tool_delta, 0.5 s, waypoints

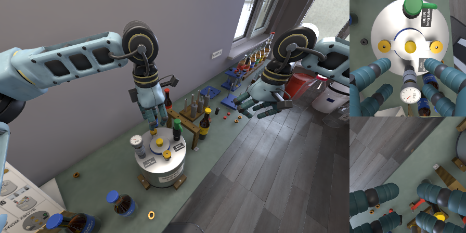R 259 299 301, -1 100 0, -100 -1 2, 16, tips 18 -16 109, 19 17 109, -19 16 109, -19 -16 109. L -69 292 279, 0 100 0, 51 0 -86, 38, tips 19 27 131, 19 -28 131, -19 -27 131, -19 27 131. Base. Head 0 45. Camera 1370, 0 71 70, 100 0 0

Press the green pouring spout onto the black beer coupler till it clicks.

R500500500500500500501t500500500i500500500m500500500r500500499 L407437481500500500499t500500500i500500500m500500500r500500500 B500500500
